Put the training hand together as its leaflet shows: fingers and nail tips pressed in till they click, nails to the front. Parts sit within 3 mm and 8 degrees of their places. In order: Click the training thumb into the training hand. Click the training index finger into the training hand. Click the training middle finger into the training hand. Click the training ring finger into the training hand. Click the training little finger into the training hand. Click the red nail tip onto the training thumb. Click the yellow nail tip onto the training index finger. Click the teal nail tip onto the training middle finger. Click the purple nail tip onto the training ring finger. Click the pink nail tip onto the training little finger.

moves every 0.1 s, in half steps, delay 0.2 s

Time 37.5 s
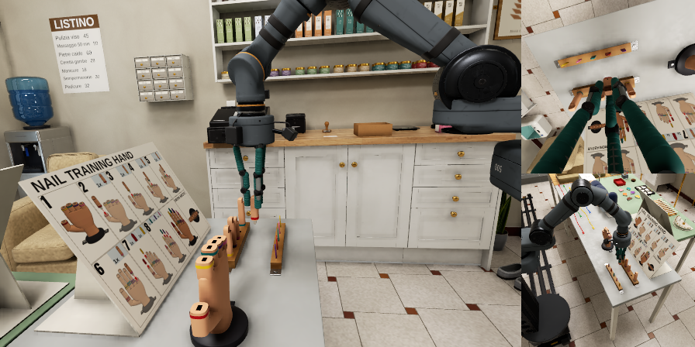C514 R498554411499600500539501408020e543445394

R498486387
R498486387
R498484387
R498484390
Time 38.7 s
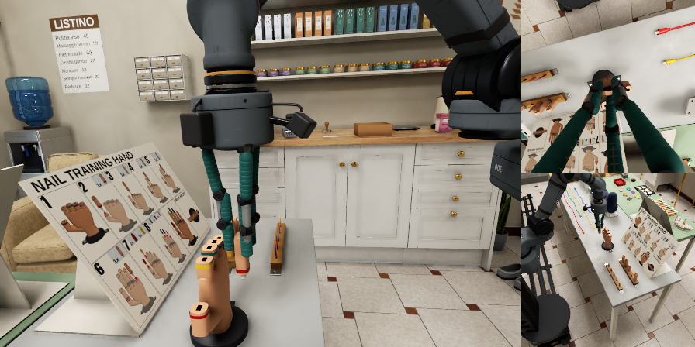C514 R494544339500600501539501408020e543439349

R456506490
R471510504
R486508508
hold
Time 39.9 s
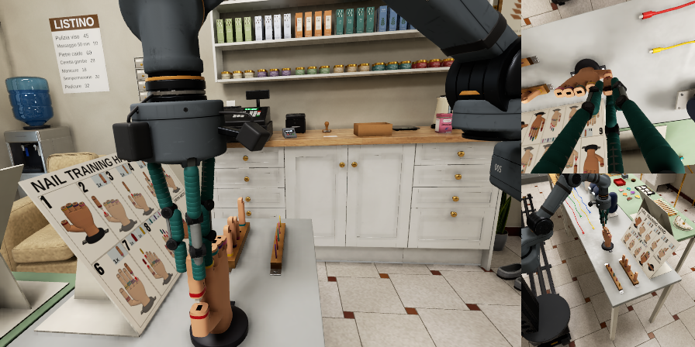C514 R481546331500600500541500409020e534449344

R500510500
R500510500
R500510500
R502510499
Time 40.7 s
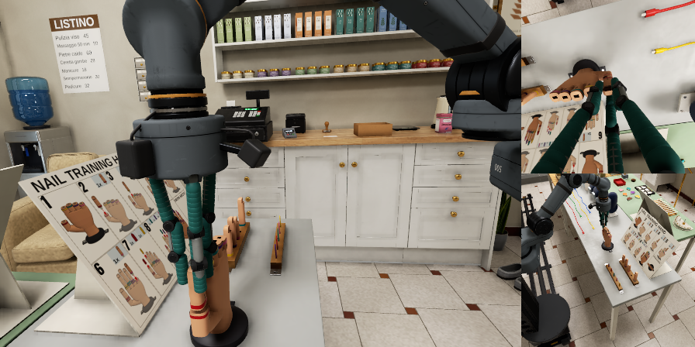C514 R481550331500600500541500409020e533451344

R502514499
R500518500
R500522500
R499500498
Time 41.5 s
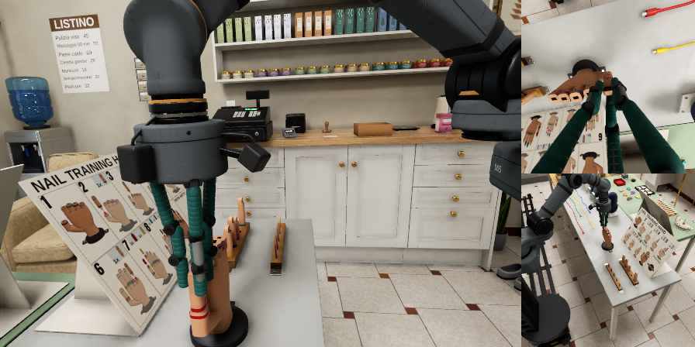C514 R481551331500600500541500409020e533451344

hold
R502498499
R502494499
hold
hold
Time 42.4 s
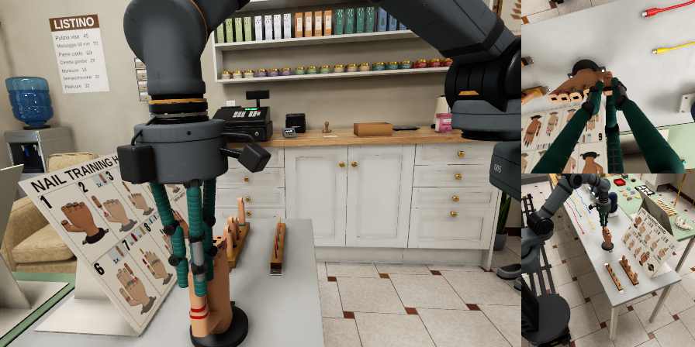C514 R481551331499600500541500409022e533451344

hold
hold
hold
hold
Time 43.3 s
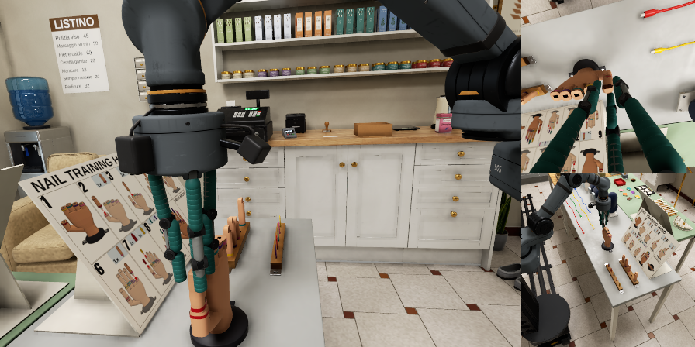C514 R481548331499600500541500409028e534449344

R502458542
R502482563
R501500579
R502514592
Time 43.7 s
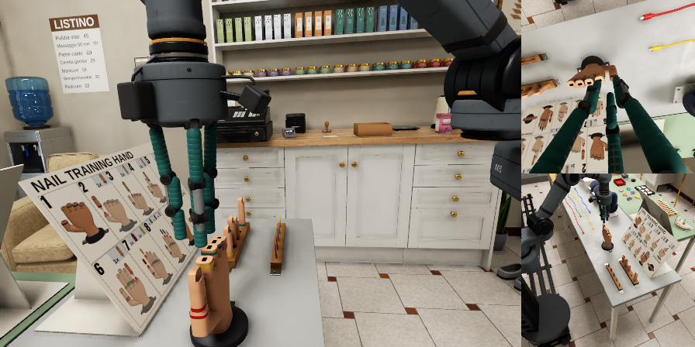C514 R482535337499600500541500409028e538444348

R502526601
R501534604
R501538604
R501540604500502500500
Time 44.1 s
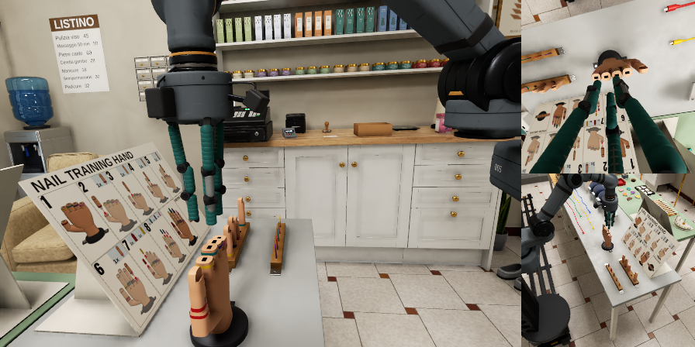C514 R482538356499600500541500409028e537444360

R501540604
R500542602
R500542598
R501540590502500499500
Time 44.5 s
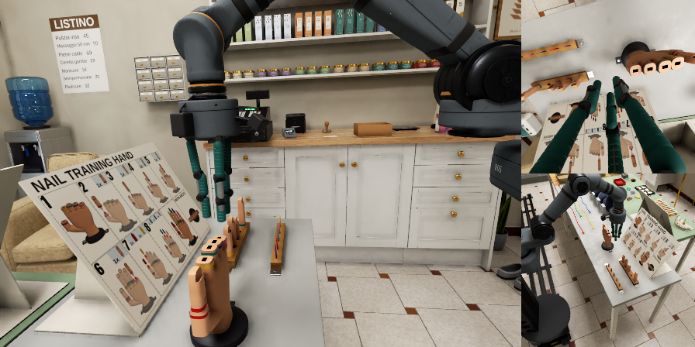C514 R482546378500600500540500408028e535447373

R500534577
R500526555
R500518534
R500508516501502502500
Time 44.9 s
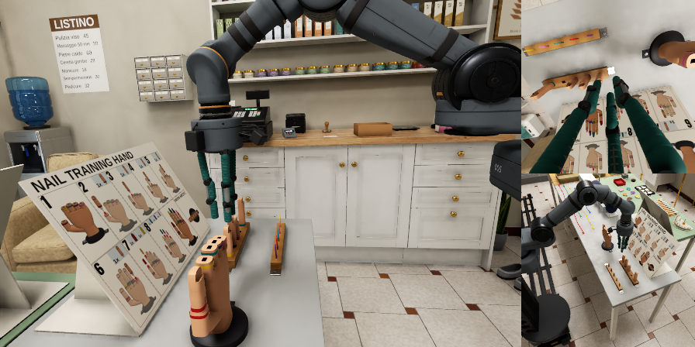C514 R482556399501600500540500408028e532455387

hold
hold
hold
hold
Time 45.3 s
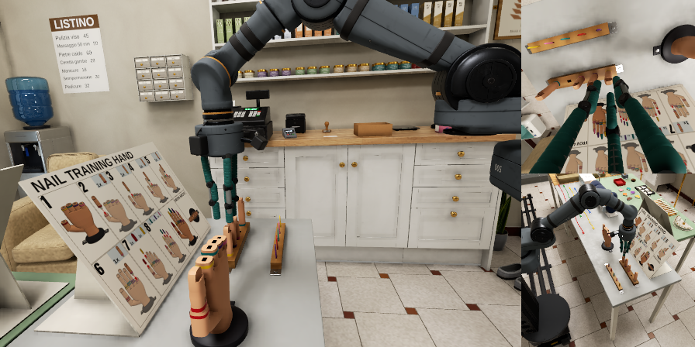C514 R482557403500600500539500408028e532456389

R501512497
R501524497
R501532497
R499534498
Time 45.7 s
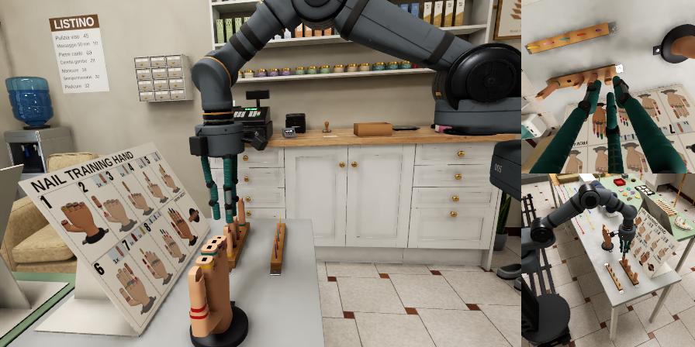C514 R482559402500600500539500408028e531457389

R500532500
R500528500
R500520500
R500512500500500500481
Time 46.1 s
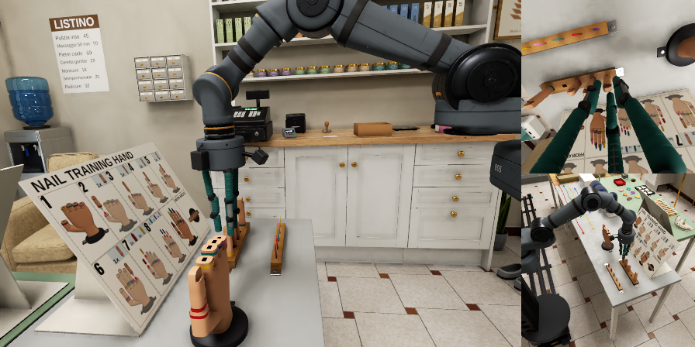C514 R482565402500600500539500408028e530460389

R500506500
R500504500
hold
hold
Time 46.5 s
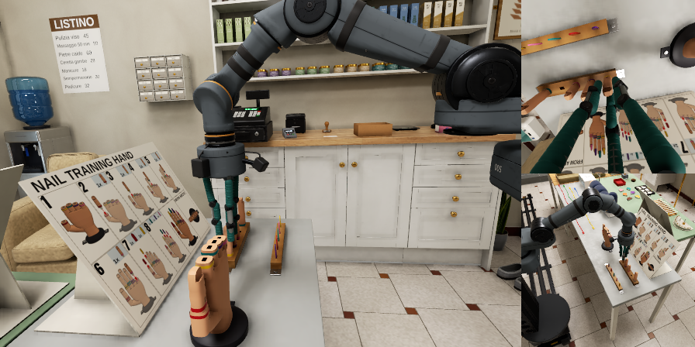C514 R482569402500600500539500408021e529462389

hold
hold
hold
R500486500
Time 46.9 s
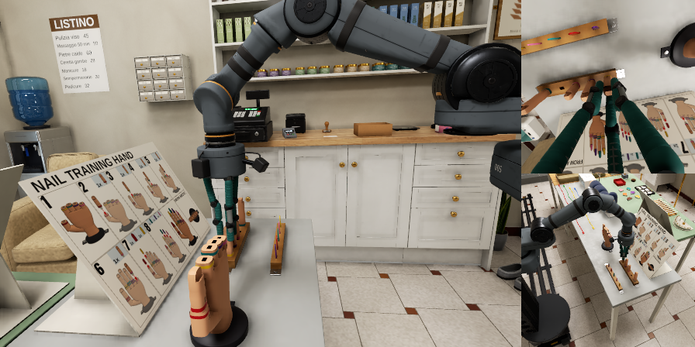C514 R482569402500600500539500408018e529462389

R499468498
R500444487
R498428471
R497424452
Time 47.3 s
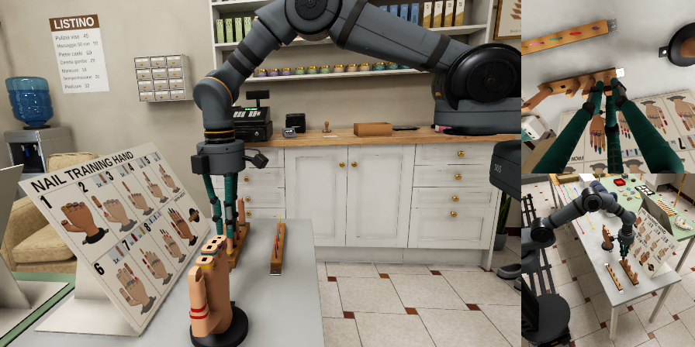C514 R482566402500600500539500408018e530460389

R497428436
R496430425
R496432416
R496436412
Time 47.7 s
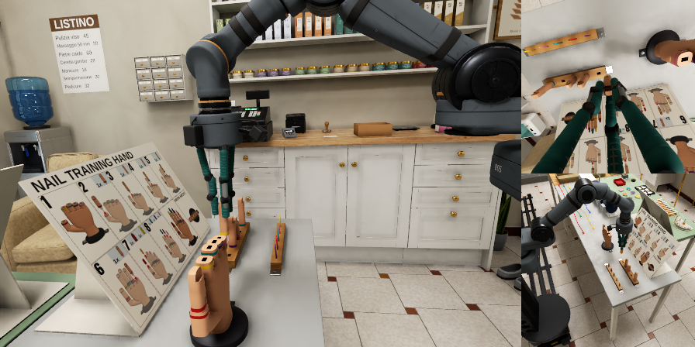C514 R482550392500600500539500408018e534451382

R496440409
R495448407
R496454404
R497466406
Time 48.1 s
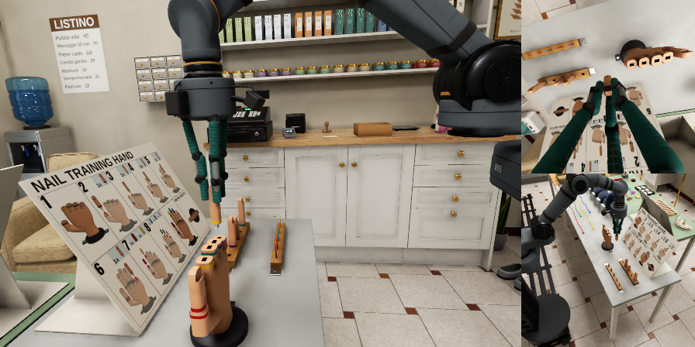C514 R481535373500600500539500408018e537444370

R501478409
R501492418
R501500427
R503510446
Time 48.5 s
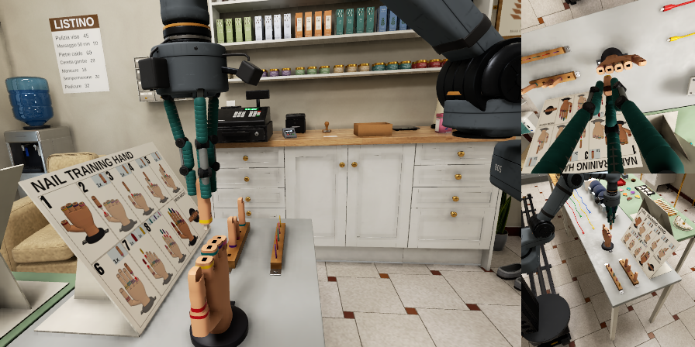C514 R481528353500600500539500408018e538443358

R503514467
R501510486
hold
hold
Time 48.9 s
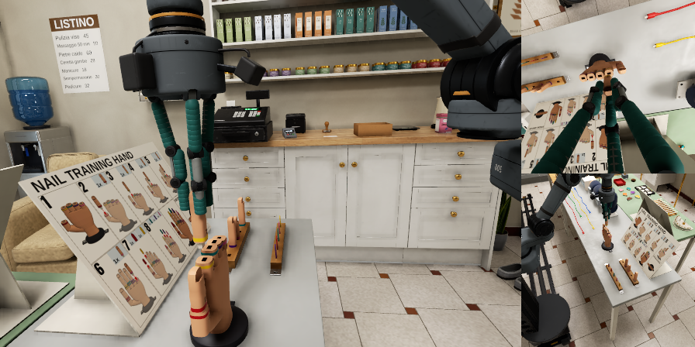C514 R482529340501600500539500408018e538444351

hold
R501502502500498500500
R504504500500492500500
R504508500500490500500
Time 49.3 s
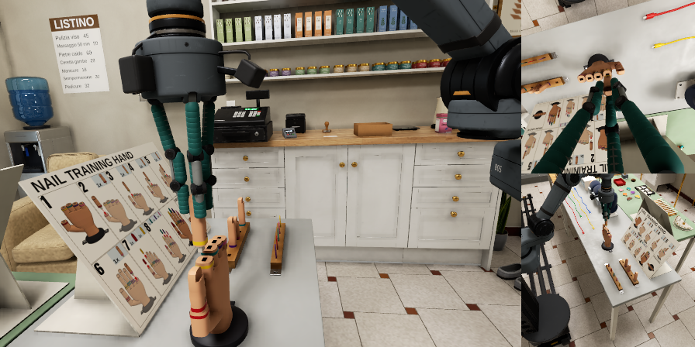C514 R481530340500600500539500408018e538444351

R504510500
R500510500
R500510500
R500510500
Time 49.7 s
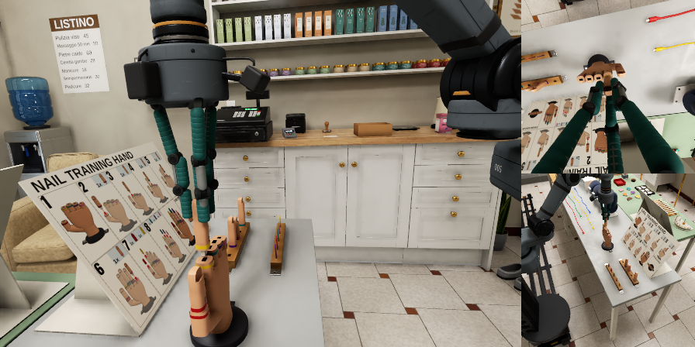C514 R482532340500600500544500410018e538444351

R501510502
R501510502
R500510500
R500510500
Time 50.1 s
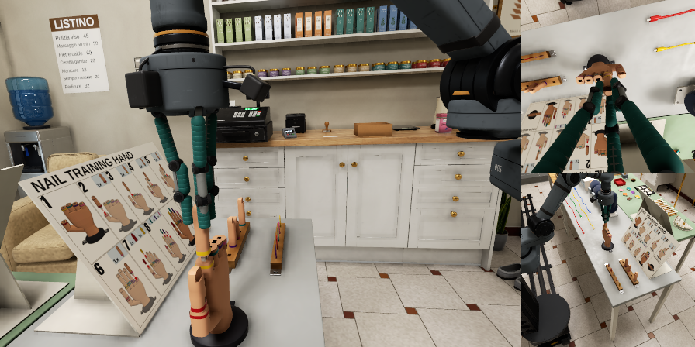C514 R482534340500600500544500410018e538444351

R500510500
R500508500
R500510500
R500514500
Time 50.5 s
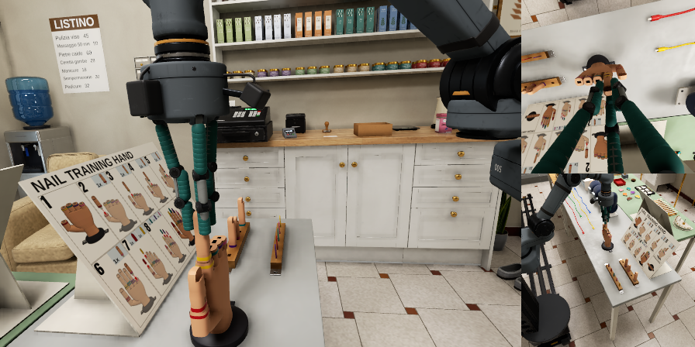C514 R482535340500600500544500410018e537445351

R500518500
R500522500
R499500498
R499500498
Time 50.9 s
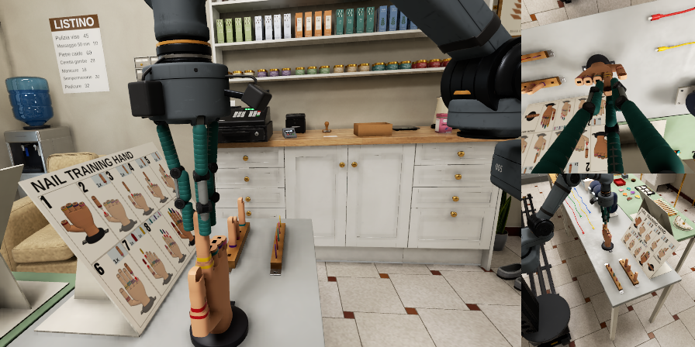C514 R482536341500600500544500410018e537445351

hold
hold
R499500498500500500500
hold
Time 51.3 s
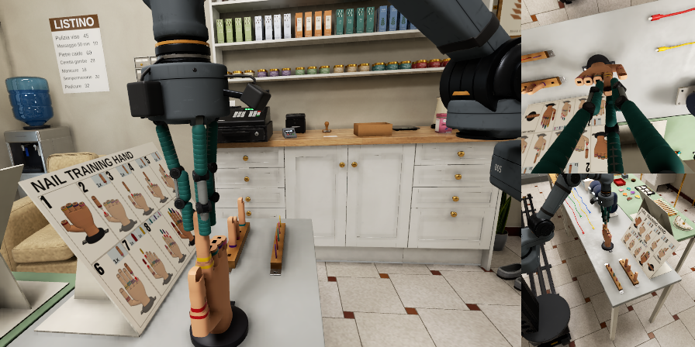C514 R482536341500600500544500410018e537445351

hold
R502496499
R502494499
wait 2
R501496497500500500510
R501500497500500500508
hold
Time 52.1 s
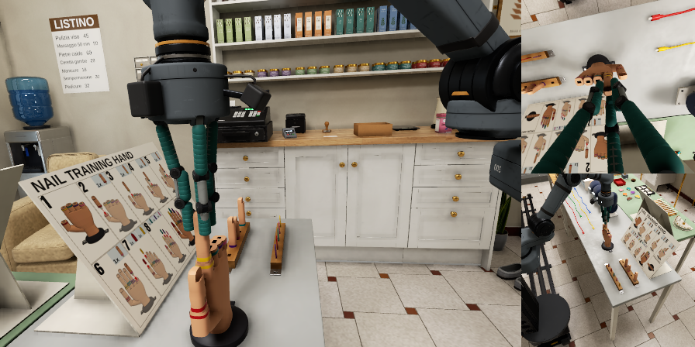C514 R482536341500600500544500410018e538444351

hold
R499502503
hold
hold
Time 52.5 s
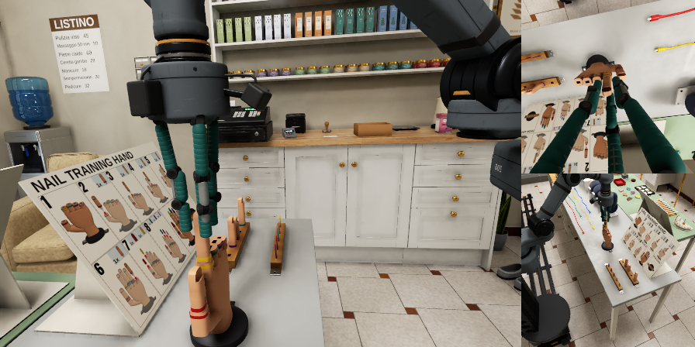C514 R482536340500600500544500410026e537444351

hold
R500484500
R500468500
R503458501
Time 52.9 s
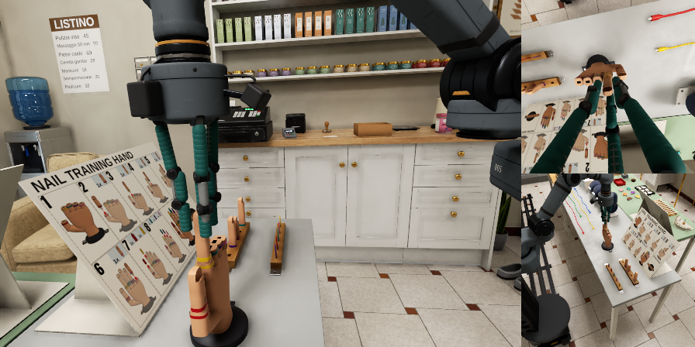C514 R482536340500600500544500410026e537445351

R503460505
R505468522499496498500
R505480543499490498500
R505496563500488500500
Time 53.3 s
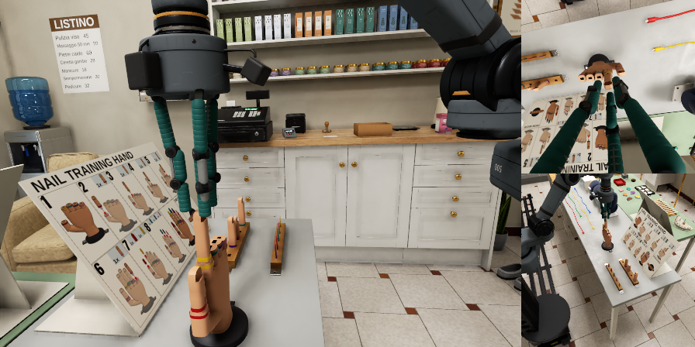C514 R483528341500600500544500410026e539442351

R505508577500490500500
R506516588500490500500
R505522597500488500503
R506526604500488500500
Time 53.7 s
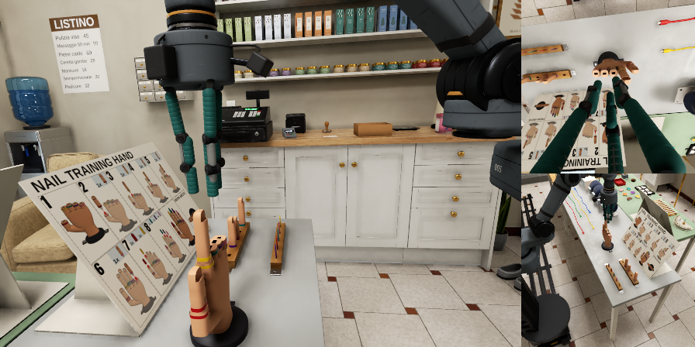C514 R484526353500600500551500414026e541441359

R505530606500488500500
R505532606500490500500
R505532606500490500500
R505534606500488500500
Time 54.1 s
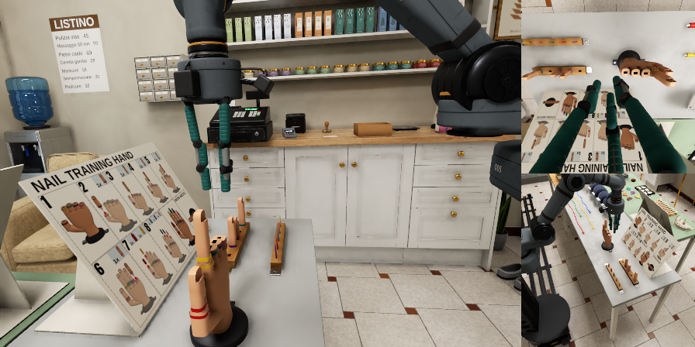C514 R484532375500600500558500419029e541441372

R505534606500488500500
R506534608500490500500
R505534606501490502500
R504534605501488502500
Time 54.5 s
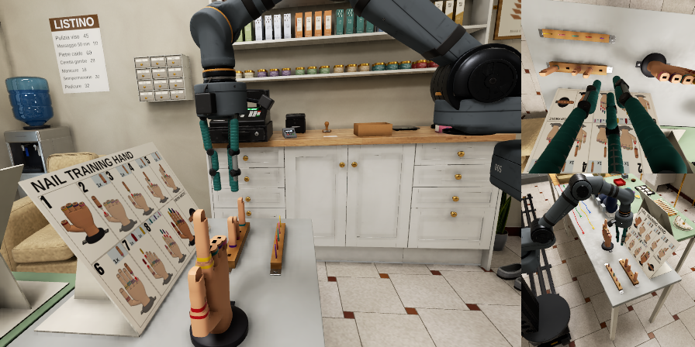C514 R485539398501600499565499424029e539446386

R503534603501488502500
R504534600501490502500
R503532594501490502500
R503530585503488501500
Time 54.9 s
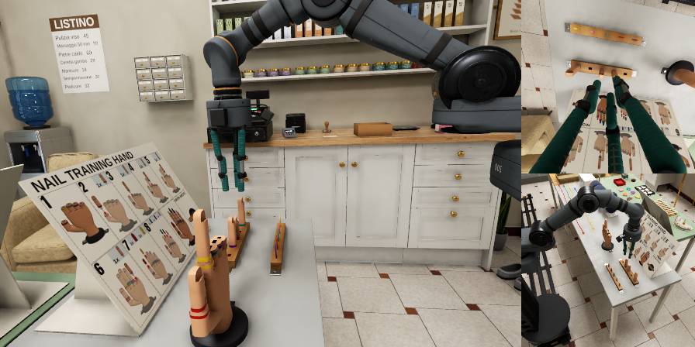C514 R486546421500600499571499430029e538454401

R502528572503488501500
R501522549501490502500
R501516531500490500500
R499508514
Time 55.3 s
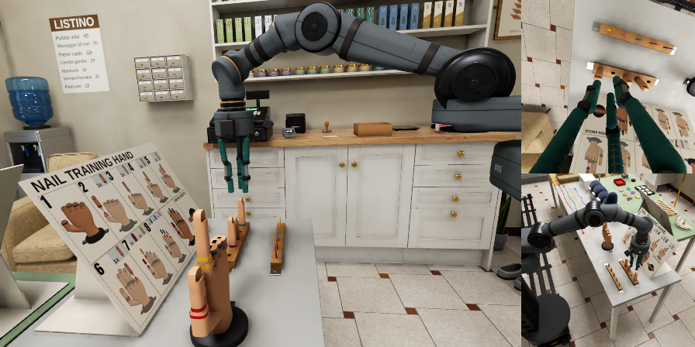C514 R487553440501600500577499436029e537466413

hold
R498500501501500502500
hold
hold
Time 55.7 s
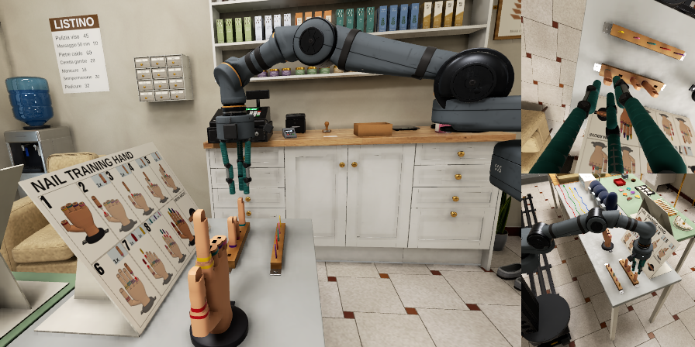C514 R487555444501600499580499440029e537470416

R500510500
R500522500
R500536500
R500546500
